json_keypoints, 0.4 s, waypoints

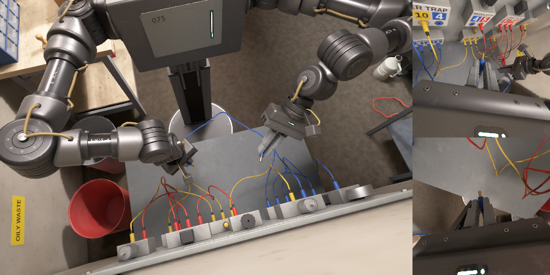R 436 -85 275, -4 18 -98, 50 -85 -18, 10. L 497 138 446, 42 -57 -71, -44 -81 39, 10. Base. Camera 649 -33 1078, -33 4 -94, 22 97 -4
{"right": {"points": [440.1, -107.3, 393.2, 428.2, -72.3, 278.1, 443.4, -98.0, 272.7]}, "left": {"points": [446.1, 205.8, 531.0, 490.3, 125.6, 451.9, 503.5, 150.3, 440.1]}, "base": [0.0, 0.0, 0.000]}

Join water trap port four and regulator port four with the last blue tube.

{"right": {"points": [438.2, -114.1, 420.3, 472.2, -57.0, 319.8, 484.8, -72.4, 317.4]}, "left": {"points": [478.0, 208.4, 431.5, 549.3, 146.1, 357.0, 551.0, 163.8, 346.8]}, "base": [0.1, 0.0, 0.000]}
